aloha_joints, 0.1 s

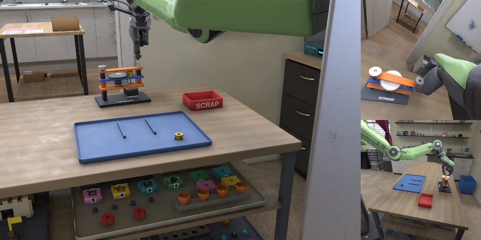R joints 44 29 60 -76 36, 640 -493 1016, 0 0 -100, 62 -78 0, 10, tips 15 29 124, 15 65 125, 7 44 63, -10 42 56. Torso joints 810. Base. Camera -135 445 1245, 51 -78 -36, -84 -54 -1
[0.759, 0.515, 1.042, -1.319, 0.630, 0.11, 0.015, 0.029, 0.124, 0.015, 0.065, 0.125, 0.007, 0.044, 0.063, -0.010, 0.042, 0.056, 0.810, 0.000, 0.000, 0.000]

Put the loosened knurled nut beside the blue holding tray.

[0.680, 0.495, 1.195, -1.395, 0.658, 0.00, 0.016, 0.043, 0.120, 0.017, 0.051, 0.121, 0.007, 0.045, 0.063, -0.010, 0.043, 0.055, 0.810, 0.000, 0.000, 0.000]
